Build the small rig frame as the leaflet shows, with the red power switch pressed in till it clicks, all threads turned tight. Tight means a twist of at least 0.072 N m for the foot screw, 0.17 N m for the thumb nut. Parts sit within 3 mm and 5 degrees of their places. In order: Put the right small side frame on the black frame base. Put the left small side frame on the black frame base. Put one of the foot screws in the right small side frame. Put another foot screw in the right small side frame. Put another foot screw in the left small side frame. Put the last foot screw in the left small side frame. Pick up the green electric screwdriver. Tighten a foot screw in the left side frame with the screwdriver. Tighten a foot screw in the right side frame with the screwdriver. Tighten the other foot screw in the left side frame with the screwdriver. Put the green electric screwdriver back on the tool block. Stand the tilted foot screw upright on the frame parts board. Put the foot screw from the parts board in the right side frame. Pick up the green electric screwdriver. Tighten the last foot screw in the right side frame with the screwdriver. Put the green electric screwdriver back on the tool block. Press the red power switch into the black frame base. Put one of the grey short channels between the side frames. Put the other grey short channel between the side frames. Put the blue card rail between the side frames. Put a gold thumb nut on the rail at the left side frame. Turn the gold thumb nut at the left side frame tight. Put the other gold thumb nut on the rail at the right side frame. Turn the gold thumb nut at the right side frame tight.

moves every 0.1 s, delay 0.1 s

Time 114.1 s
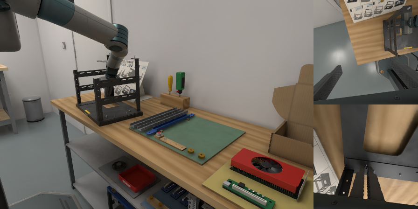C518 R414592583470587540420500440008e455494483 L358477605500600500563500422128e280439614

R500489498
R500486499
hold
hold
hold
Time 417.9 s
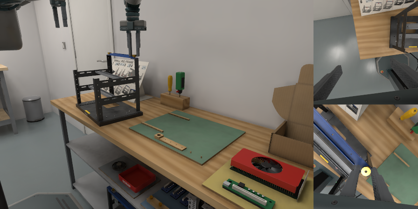C518 R470518526500600500598500482031e487438443 L342477608500600500570500429128e263439608

hold
hold
hold
R499499499500523500469
R500499499500546500500e498494505
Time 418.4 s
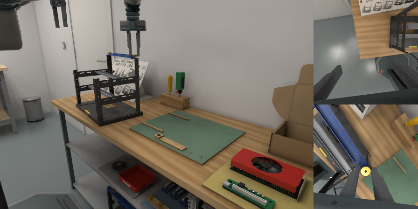C518 R470518526500600500600500492031e487438443 L342477608500600500570500429128e263439608

R500499499500566500500
R500499499500573500500
R500499499500576500500
R500499499500577500500e498493504
R500499499500577499500
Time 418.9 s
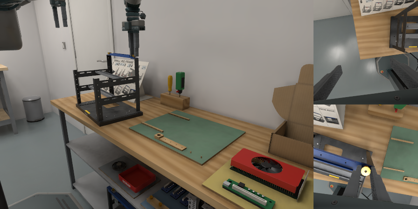C518 R470518526500600500558500418023e486436444 L342477608500600500570500429128e263439608

R500500499500578499500
R500499499500578499500e498493503
R500499499500578500500
R500499499500577500500e497491505
R500499499500577500500
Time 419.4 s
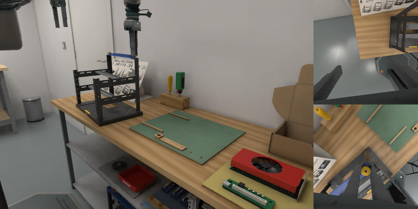C518 R470518526500600500468500405023e486433444 L342477608500600500570500429128e263438608

R500499499500577500500
R500499498500577500500e497491504
R500499498500578500500
R500500498500579500500
R500500498500580500500e496489505
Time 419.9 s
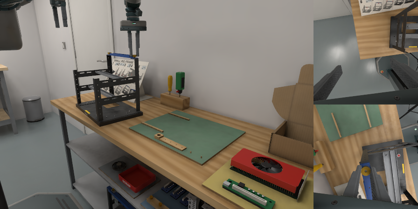C518 R470518527500600500402500479023e485429445 L342477608500600500570500429128e263439608

R500499498500581499500
R500499498500581499500
R500499498500581500500
R499499498500581500500e495488506
R499499498500581500500
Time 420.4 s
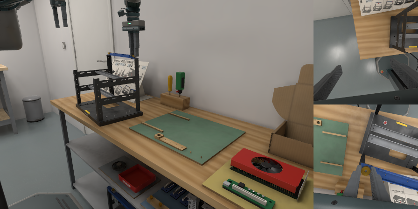C518 R470518526500600500444500583023e483424446 L342477608500600500570500429128e263439608

R499499498500581500500
R499499498500581500500
R499499498500582500500e492484509
R499499498500582500500
R499499499500573500500
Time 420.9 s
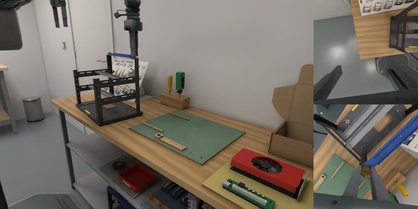C518 R470518526500600500538500592023e481420447 L342477608500600500570500429128e263439608

R499499499500550500500
hold
hold
hold
R499499499500501500500
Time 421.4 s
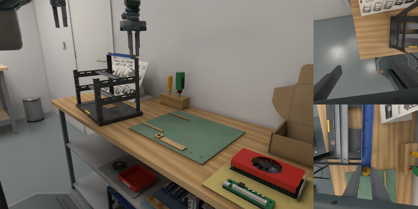C518 R470518526500600500587500550023e479415448 L342476607500600500570500429128e263439608

hold
hold
R499499499500477500510
R499499499500453500508e510523496
R499499499500433500500
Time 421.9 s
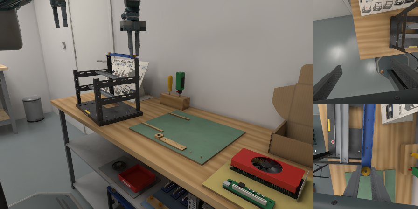C518 R470518526500600500577500564032e480417448 L342476608500600500570500429128e263438608

R501500498500426500500
R502500498500423500500
R501500498500422500500
R500499498500422500500
R499499499500422500500e504514499
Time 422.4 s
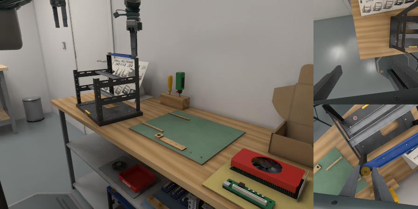C518 R470518526500600500485500599031e483425446 L342477608500600500570500429128e263438608

R499499499500421500500
R500500499500421500500
R500500498500421500500e503511499
R500499498500422501500
R500499498500422501500
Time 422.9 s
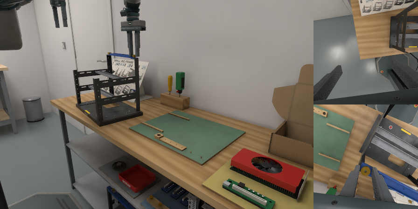C518 R470518526500600500407500535031e485430445 L342476608500600500570500429128e263438608

R500499499500422500500e502510501
R500499499500421500500
R499500499500421500500
R499499498500421500500e502510500
R499499498500422500500
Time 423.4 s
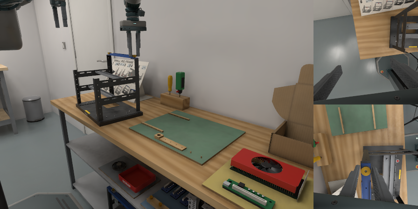C518 R470518526500600500423500436031e486434444 L342477608500600500570500429128e263438608

R500499498500422500500e501507501
R500500498500422501500
R500499498500422500500
R500499499500421500500e501508502
R500499499500421500500
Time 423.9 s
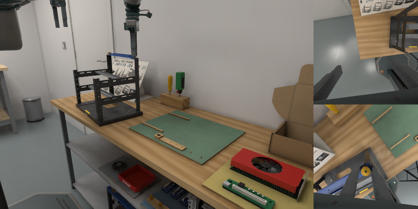C518 R470518526500600500507500400031e486436443 L342477608500600500570500429128e263439608

R500500499500421500500
R500500498500422500500e501507501
R500500498500422500500
R499499498500422500500
R499499498500438500500
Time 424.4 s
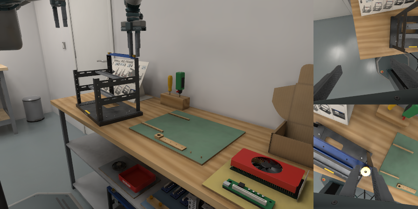C518 R470518526500600500590500457031e487439443 L342476608500600500570500429128e263438608

R499499498500461500500
hold
R500499499
hold
hold
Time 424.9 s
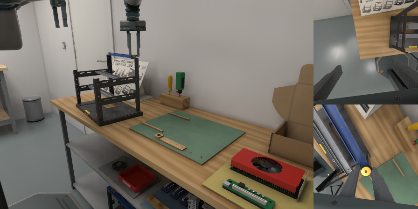C518 R470518526500600500600500500031e487440443 L342477608500600500570500429128e263438608

R500499499500523500469e499497503
R500499499500547500500
R499499499500566500500
R499499499500575500500e498493504
R499499499500577500500
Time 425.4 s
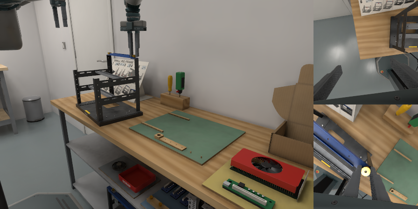C518 R470518526500600500589500455022e487439443 L342476607500600500570500429128e263438608

R499499499500578500500
R499499499500578500500
R499499499500579500500e498493504
R500499499500579500500
R500499499500579500500
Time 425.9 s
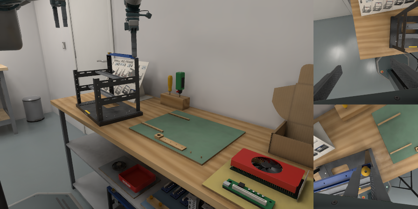C518 R470518526500600500506500400022e486437443 L343476607500600500570500429128e263439608

R500499499500579500500e498492503
R500499499500578500500
R500499499500578500500
R500499499500578500500e497491505
R500499499500579500500
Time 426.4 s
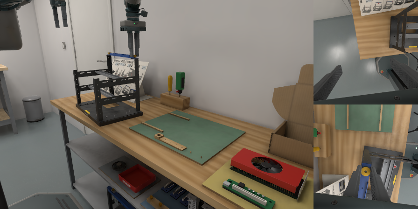C518 R470518526500600500411500455022e486433444 L342476607500600500570500429128e263439608

R500499499500579500500
R500499499500579500500
R500499499500579500500e497491505
R500499499500578500500
R500499499500578500500
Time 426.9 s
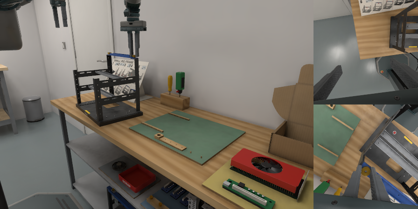C518 R470518526500600500417500556022e485429445 L342476607500600500570500429128e263438608

R500499498500578500500e496489505
R500499498500579500500
R500499498500579500500
R500499498500579500500
R500499499500579500500e494486507
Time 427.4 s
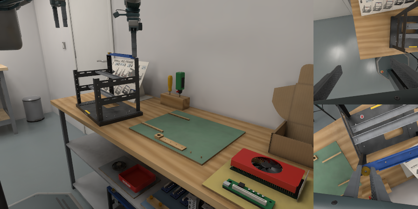C518 R470518526500600500508500600022e483425446 L342477608500600500570500429128e263438608

R499499499500578500500
R499499499500578500500
R499499499500562500500
R500499498500539500500
hold
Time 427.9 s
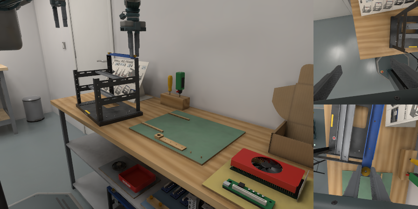C518 R470518526500600500582500558022e482420447 L342476608500600500570500429128e263439608

hold
hold
hold
R500499499500477500510
R500499499500453500509
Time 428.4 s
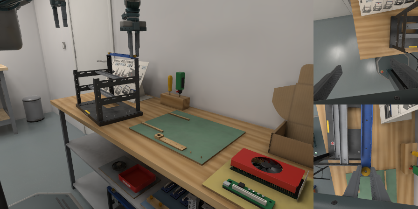C518 R470518526500600500585500553030e481420447 L342477608500600500570500429128e263439608

R500499499500433500500
R500500498500425500500e504513500
R500499498500423500500
R500499498500422500500
R499499498500422500500
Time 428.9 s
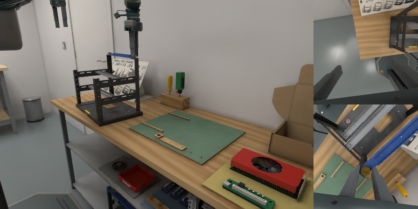C518 R470518526500600500516500599031e483424446 L342477608500600500570500429128e263439608

R499500499500421500500
R500499499500421500500e503511501
R500500499500421500500
R500499498500421500500
R499499498500421500500
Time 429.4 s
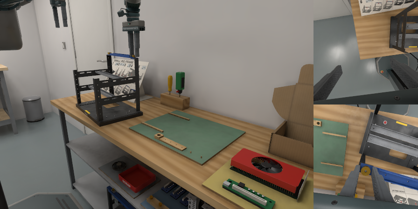C518 R470518526500600500422500562031e484428445 L342476608500600500570500429128e263438608

R499499498500422500500e503512499
R500499499500422500500
R500500499500422501500e502509500
R500500499500421501500
R500499498500421500500
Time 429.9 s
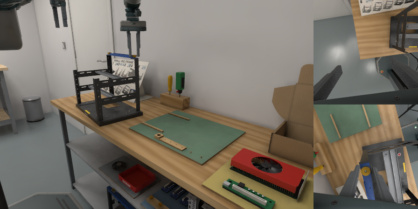C518 R470518526500600500412500453031e486433444 L342476608500600500570500429128e263438608

R499499498500421500500e501508502
R499499498500421500500
R499500498500421500500
R500499498500421500500
R500499499500421500500e501507502
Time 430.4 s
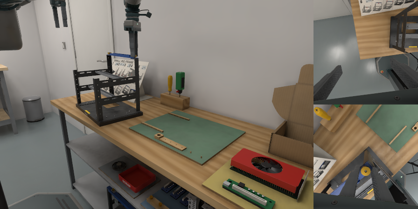C518 R470518526500600500488500401031e486436444 L342477608500600500570500429128e263439608

R500499499500421500500
R500499499500422500500
R500500498500422500500
R500500498500422500500e500505503
R500499498500422500500
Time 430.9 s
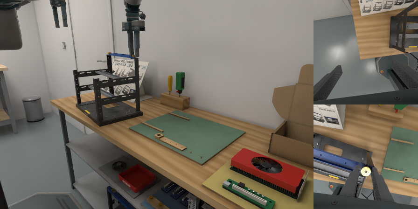C518 R470518526500600500580500441031e487439443 L342477608500600500570500429128e263438608

R500499498500438500500
R499499499500461500500
hold
R500499499500493500500
R500499498
